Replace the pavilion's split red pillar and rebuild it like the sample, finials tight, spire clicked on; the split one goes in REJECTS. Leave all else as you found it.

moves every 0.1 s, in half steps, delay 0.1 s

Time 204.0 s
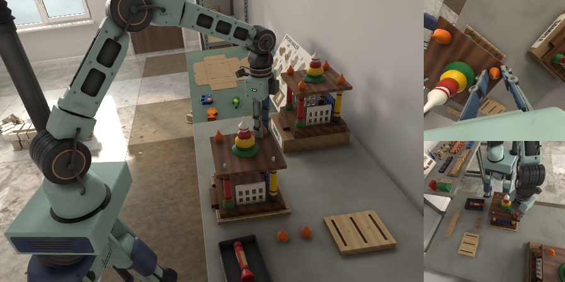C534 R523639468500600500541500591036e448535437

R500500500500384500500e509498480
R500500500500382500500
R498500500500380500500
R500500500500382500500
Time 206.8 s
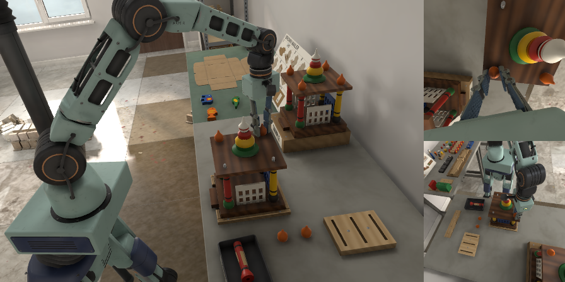C534 R523639469500600501408500462027e457534422

R497498492498618500500e478496531
R495498493498620500500
R495498493498620500500
R493498493498618502500
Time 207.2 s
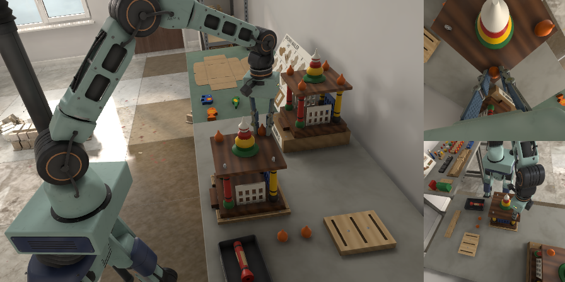C534 R524639469500600501413500549027e453534428

R493498493498618502500
R491498493498618502500
R491498495500616502500
R491498495500618502500
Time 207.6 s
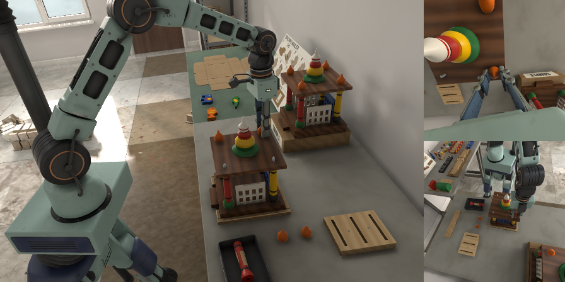C534 R524639469501600500483500599027e450534433

R492498497500620502500
R492498497500618502500
R492498499500618502500e485508533
R492498499500618502500e485510533
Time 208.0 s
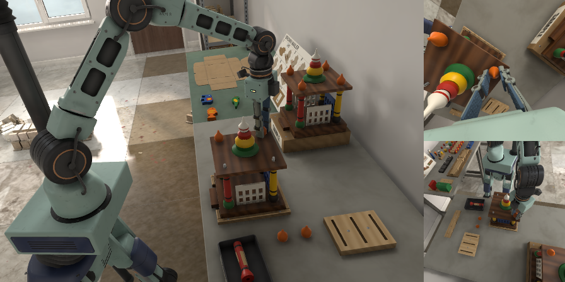C534 R524639468501600500566500575027e447535438

R494498499500620502500e486512530
R494498501500620502500
R494498501500618502500
R496498501500610500500
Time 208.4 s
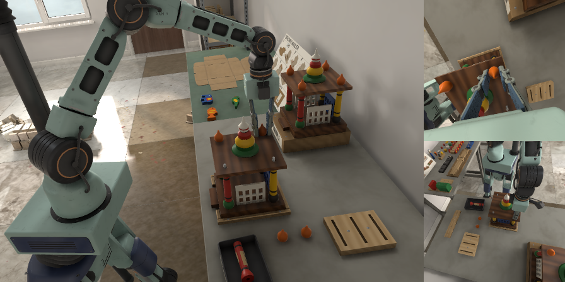C534 R523639468500600500600500495027e444538445

R496498501500568500500
R498498500500524500500
hold
hold
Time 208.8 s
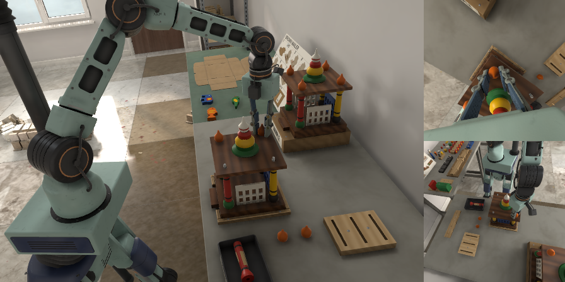C534 R523639468500600500584500445027e442539448

R498498500500448500510
R498498500500398500509
R498498500500380500500
R500500500500382500500
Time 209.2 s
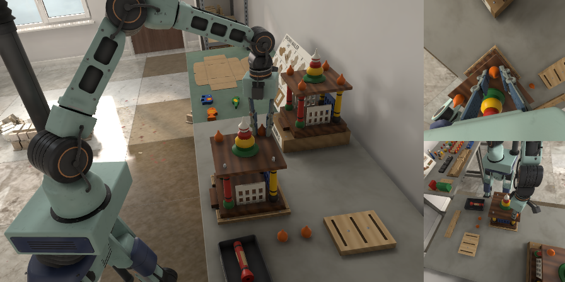C534 R523639468500600500598500479034e444538446

R500500500500382500500
R502498500500382500500
R500500500500380500500e511494478
R500502500500380500500
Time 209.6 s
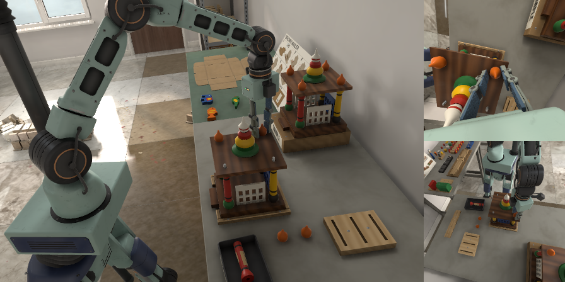C534 R523639468500600500577500563036e447535439

R500500500500382500500
R500498498500380500500
R500500500500380500500
R500500500500382500500
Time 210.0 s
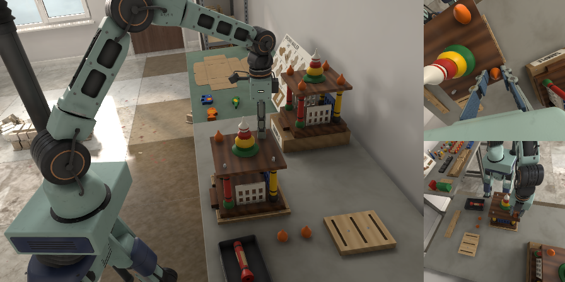C534 R523639468500600500498500600036e449534434

R500500500500382500500
R500500500500382500500
R500500500500380500500
R500500500498380500500
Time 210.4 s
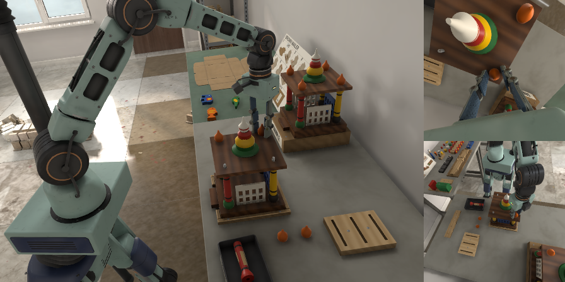C534 R523639468500600500421500561036e452534428

R500500500498380500500
R500500502500382500500
R500502500500384500500e511502480
R500502500500382500500
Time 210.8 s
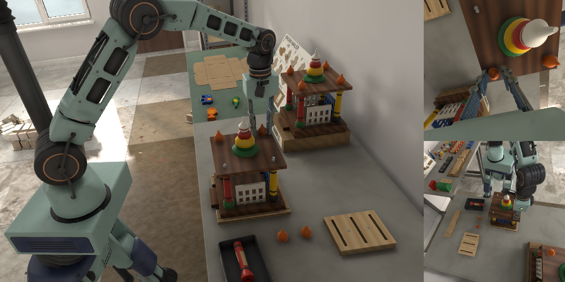C534 R523639468500600500403500475036e456534423

R500500502500380502500
R500500500500382502500
R500500500500382500500
R498500500500380500500
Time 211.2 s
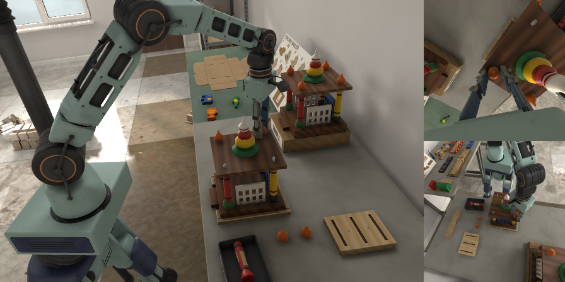C534 R523639468500600500458500409036e459535418

R500500500500380500500
R502502500500392500487
R500500500500436500500
R498500500500490500500
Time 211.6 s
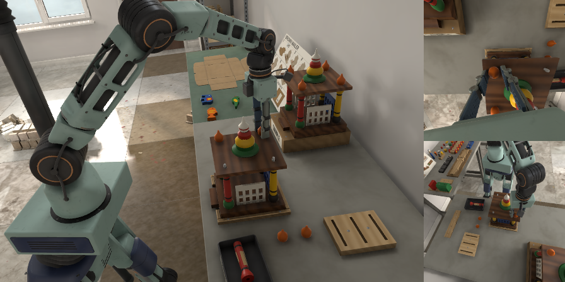C534 R523639468500600500543500410036e463537412

R500500500500552500500
R500500500500596500500e484490527
R500500500500616500493
R500500498500620500504
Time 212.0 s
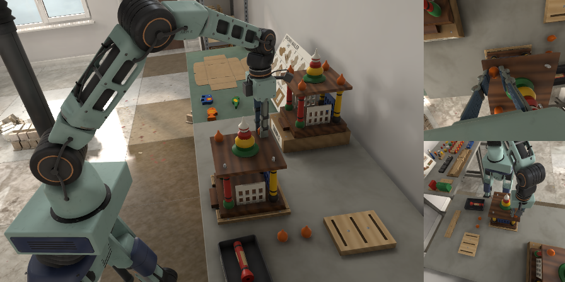C534 R523639469500600500517500401027e461536414

R500500498500618500500
R499500496500618500500
R499500496500618500500
R499500494500620500500
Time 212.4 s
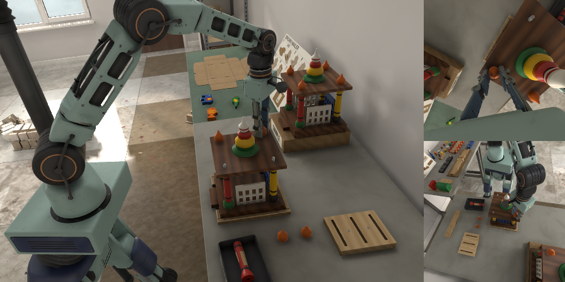C534 R523639469500600500433500425027e458535420

R499500494498620500500
R497500494498618500500
R497500494498618500500
R497498492498618500500e480498531
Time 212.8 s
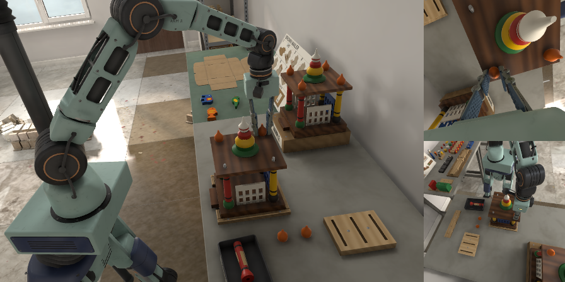C534 R523639469500600501400500506027e455534425

R495498493498618502500
R495498493498620502500
R495498495498618502500
R493498495498618502500
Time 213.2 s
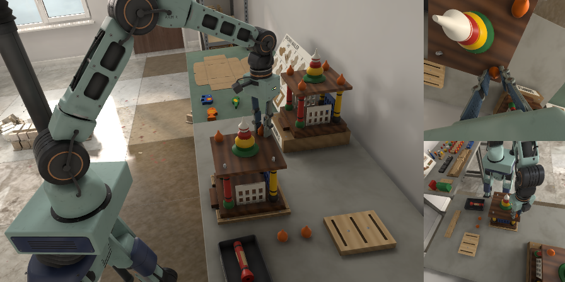C534 R524640469501600501442500582027e451534431

R493498495500618502500
R493498495500616502500
R493498497500618502500
R493498497500618502500
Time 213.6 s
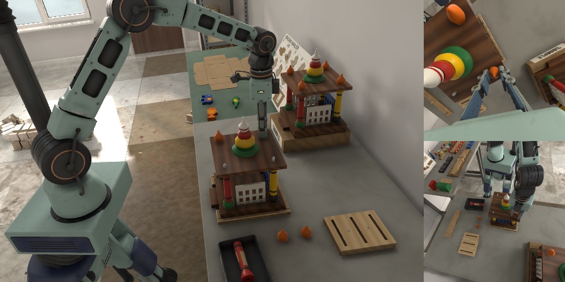C534 R524640468501600500527499596027e449535436

R494498499500618502500e485510533
R494498499500618502500
R496498499498620502500
R496498501498618502500
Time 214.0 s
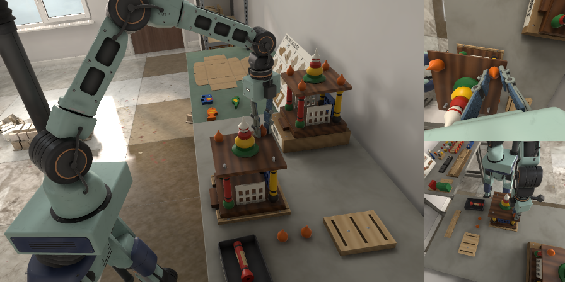C534 R524640468500600501592500539027e446536442

R498498498500618500500
R498498498500610500500
R498498502500570500500
hold
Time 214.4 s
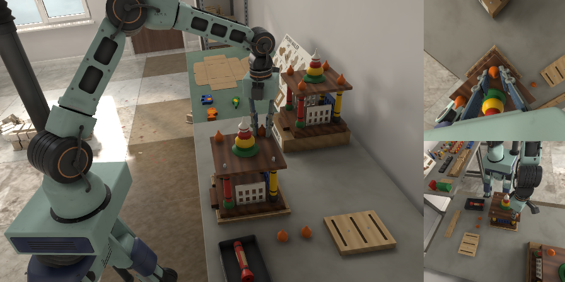C534 R523640468500600500589500455027e443539447

hold
R500498500500502500500
hold
R500498500500502500510
R500498500500502500509
